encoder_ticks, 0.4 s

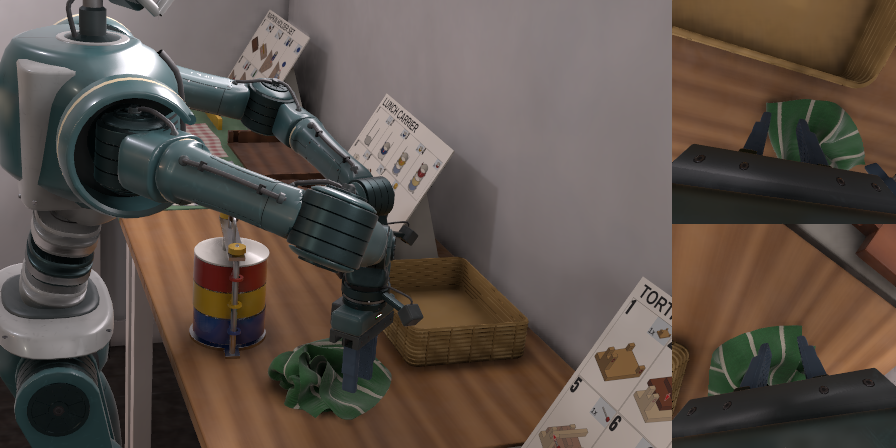R joints 87 57 -115 116 -104 67 -69, 379 -246 909, 0 0 -100, -75 -67 0, 37. L joints 79 0 -101 74 82 -77 76, 446 -65 913, 0 0 -100, 2 -100 0, 36. Torso joints 482. Base. Camera -156 -1522 1668, 33 88 -35, 94 -32 8
3042,2696,742,3369,862,2806,1259,37,2943,2054,903,2886,2982,1177,2913,36,482,0,0,2048

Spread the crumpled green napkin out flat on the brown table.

2972,2672,726,3324,800,2748,1302,38,2884,2028,881,2817,2948,1219,2864,36,482,0,0,2048
